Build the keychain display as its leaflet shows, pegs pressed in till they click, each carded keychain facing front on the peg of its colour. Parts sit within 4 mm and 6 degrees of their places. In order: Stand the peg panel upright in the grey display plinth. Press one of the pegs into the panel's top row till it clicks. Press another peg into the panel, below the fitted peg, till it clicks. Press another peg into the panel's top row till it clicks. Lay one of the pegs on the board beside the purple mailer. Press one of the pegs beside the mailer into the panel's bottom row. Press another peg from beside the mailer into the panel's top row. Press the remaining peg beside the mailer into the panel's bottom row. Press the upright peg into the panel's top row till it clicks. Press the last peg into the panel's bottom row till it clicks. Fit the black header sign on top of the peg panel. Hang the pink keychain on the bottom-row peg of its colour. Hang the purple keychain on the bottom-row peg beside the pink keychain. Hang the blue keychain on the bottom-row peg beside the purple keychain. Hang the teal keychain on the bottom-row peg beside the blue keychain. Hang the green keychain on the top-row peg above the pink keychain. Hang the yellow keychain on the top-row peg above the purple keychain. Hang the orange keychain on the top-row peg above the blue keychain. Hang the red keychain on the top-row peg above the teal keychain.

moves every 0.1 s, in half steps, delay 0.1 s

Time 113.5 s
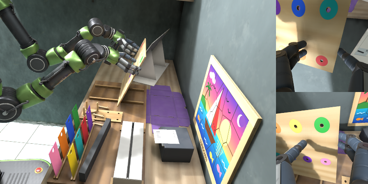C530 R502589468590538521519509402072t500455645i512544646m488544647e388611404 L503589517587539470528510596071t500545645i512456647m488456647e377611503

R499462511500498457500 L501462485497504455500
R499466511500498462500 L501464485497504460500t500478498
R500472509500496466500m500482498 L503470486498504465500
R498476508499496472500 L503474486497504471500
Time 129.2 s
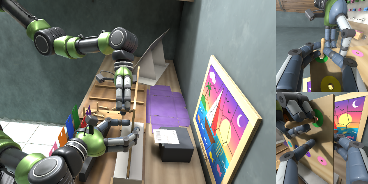C530 R500594363585500553553500415031t500475645i512524647m488524647e391609365 L495580368507526404504597526004t500511645i512490647m488491647e415567457

Ri500499499 Lt500494498i500507497
hold
Ri500498499m500498499
hold
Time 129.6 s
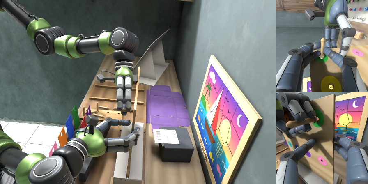C530 R500594363584500554554500416032t500475645i512524647m488524647e391609365 L495580368507526404504597526004t500511645i512491647m488491647e416567457

Rm500497499 L497498501499498497500t500488495i500511496m500510496
Ri500497499 Lt500480490i500517492m500516493
L497498501500496496500t500476486i500520489m500519490
hold
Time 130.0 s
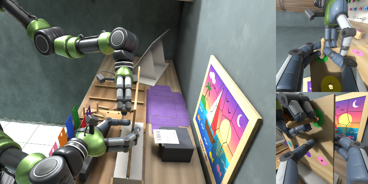C530 R500594363584500554554500416031t500475645i512524647m488524646e391609365 L495580368508525404504597526002t500511645i512491647m488491647e415567457

R493498501m500497500 Lt500477487i500520489m500519490
R492498502i500497499 Lt500478488
R489498503 L499496502
R486498501 L504496502
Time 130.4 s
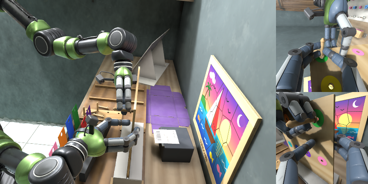C530 R500594363584500554554500416031t500475645i512524646m488524647e391609365 L495580368509526404505596526001t500510644i512491646m488492647e415568457

R483498502m500496499 L506496501
R481498501i500496499 L510496503
R481498501i500494499m500494498 L512496502
R479498500 L512496504
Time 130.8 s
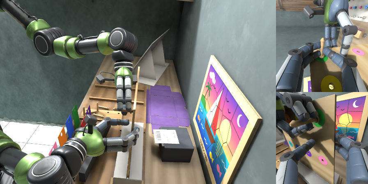C530 R500594363584500554554500416033t500475645i512526647m488526647e390609365 L496580368509526404505596526001t500510644i512491646m488492647e415567457

R479498500i500491498m500491498 L512496504
R479498500i500489497m500489497 L512496504
Ri500488497m500487497
Ri500486496m500486496
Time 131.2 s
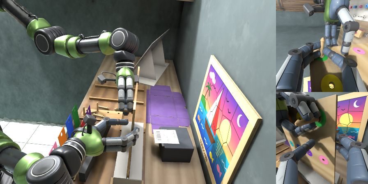C530 R499594363584500554554500416036t500475645i512529648m488529648e390609365 L497581368508526404505596526001t500510644i512491646m488492646e416566457

R484498500i500485496m500485496 L506496506
R491498500i500484495m500484495 L502496505
R497498501i500483495m500483495 L497496505
R502498501i500483495m500483494 L495496504
